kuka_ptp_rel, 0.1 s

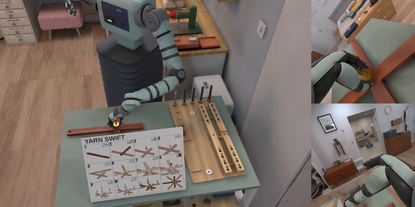R joints 102 55 -50 129 -134 68 -62, 342 72 596, -2 91 -42, 100 4 4, 81, tips 13 -10 103, 18 89 104, 3 90 105. L joints 12 41 -16 96 80 -71 -11, 439 274 43, 0 1 -100, -69 72 1, 23, tips 13 -20 104, 20 -56 105, 5 -55 106. Torso joints 351. Base. Camera 1092 1012 1185, -56 -41 -72, -59 81 -1

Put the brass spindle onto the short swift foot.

L: PTP_REL {A1 0.02, A2 -0.19, A3 -0.06, A4 -0.43, A5 -0.10, A6 0.26, A7 -0.43}
L: GRIP(7.8)
